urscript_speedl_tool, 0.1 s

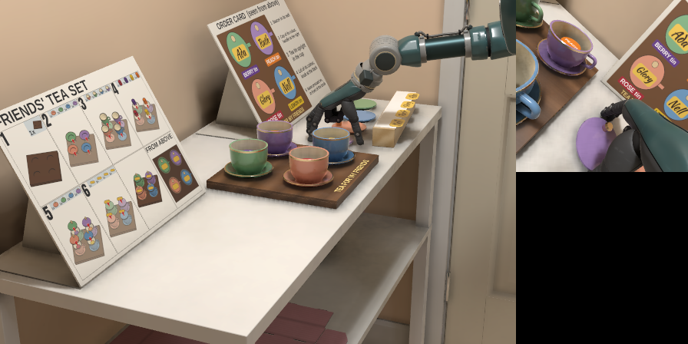R 167 638 1843, 1 100 0, -94 0 33, 96, tips 15 -10 124, 24 103 125, 6 103 125, -10 40 67, -22 39 60. Base. Camera 1433, -1 36 93, 100 2 0

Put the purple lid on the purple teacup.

speedl(in_tool([0.000, 0.000, 0.000, 0.00, 0.00, 0.00]), a=5)
rq_move(9)
set_thumb([0.001, 0.051, 0.006])
set_index([0.001, -0.043, 0.004])
set_middle([0.000, -0.020, -0.001])
set_ring([0.000, 0.000, 0.000])
set_little([0.000, 0.000, 0.000])
set_base([0.000, 0.000, 0.00])
